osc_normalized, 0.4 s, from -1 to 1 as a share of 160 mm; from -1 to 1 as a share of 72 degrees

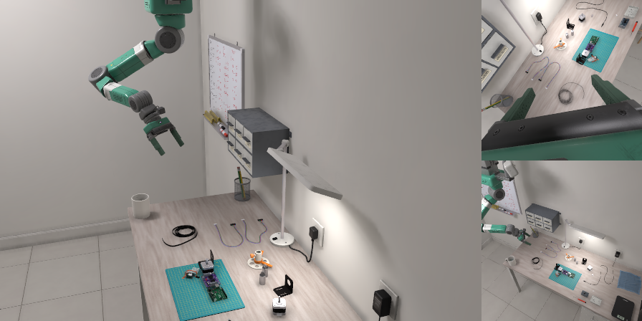R 353 -88 398, 50 41 -76, 64 -77 0, 110. Base. Camera 2054 -397 1008, -88 31 -36, 33 94 0

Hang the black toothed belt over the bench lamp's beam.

[-0.001, 0.001, -0.225, 0.000, 0.000, 0.000, -1.00, 0.000, 0.000, 0.000]
